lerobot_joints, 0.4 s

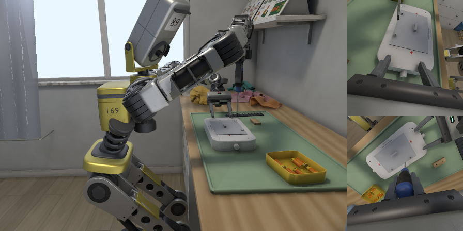R joints 121 4 -87 69 118 -106 -89, 413 28 239, 0 0 -100, 36 93 0, 29. L joints 108 71 -113 119 136 -50 -63, 372 142 63, 0 -77 -63, -100 0 0, 70. Torso joints 233. Base. Camera 136 -999 383, 1 96 -27, 100 -2 -2
{"right_j1.pos": 121.2, "right_j2.pos": 4.1, "right_j3.pos": -86.5, "right_j4.pos": 69.5, "right_j5.pos": 118.1, "right_j6.pos": -105.6, "right_j7.pos": -88.7, "right_grip.pos": 26, "left_j1.pos": 107.9, "left_j2.pos": 70.7, "left_j3.pos": -112.9, "left_j4.pos": 118.8, "left_j5.pos": 136.2, "left_j6.pos": -49.6, "left_j7.pos": -62.6, "left_grip.pos": 64, "t1.pos": 232.7, "forward.pos": 0.0, "left.pos": 0.0, "turn_left.pos": 0.0}

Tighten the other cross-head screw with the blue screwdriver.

{"right_j1.pos": 121.0, "right_j2.pos": -0.3, "right_j3.pos": -85.8, "right_j4.pos": 64.7, "right_j5.pos": 117.3, "right_j6.pos": -105.9, "right_j7.pos": -132.0, "right_grip.pos": 0, "left_j1.pos": 107.6, "left_j2.pos": 70.3, "left_j3.pos": -113.5, "left_j4.pos": 118.9, "left_j5.pos": 135.0, "left_j6.pos": -49.3, "left_j7.pos": -62.4, "left_grip.pos": 64, "t1.pos": 231.9, "forward.pos": -0.2, "left.pos": 0.0, "turn_left.pos": 0.0}
